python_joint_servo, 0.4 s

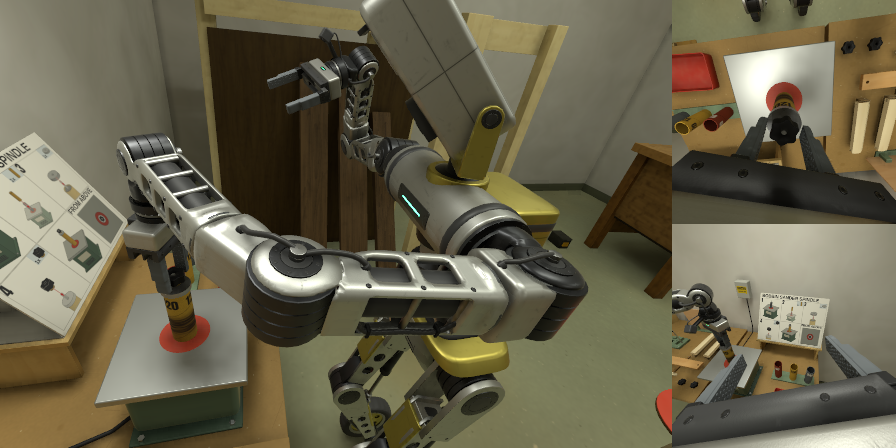R joints 5 74 67 140 -84 90 18, 312 -323 545, 92 20 -34, 28 -93 23, 110. L joints 96 4 -84 61 -88 98 -141, 516 -9 305, 0 0 -100, 33 95 0, 46. Torso joints 424. Base. Camera 375 458 695, -23 -82 -52, -97 21 10
right.servo_j([0.090, 1.297, 1.170, 2.440, -1.461, 1.565, 0.308])
right.gripper.move(0.110)
left.servo_j([1.677, 0.064, -1.470, 1.062, -1.530, 1.713, -2.467])
left.gripper.move(0.046)
torso.move(0.424)
base.move(0.000, 0.000, 0.000)

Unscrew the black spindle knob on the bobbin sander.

left.servo_j([1.677, 0.064, -1.470, 1.062, -1.530, 1.713, -2.470])
left.gripper.move(0.026)
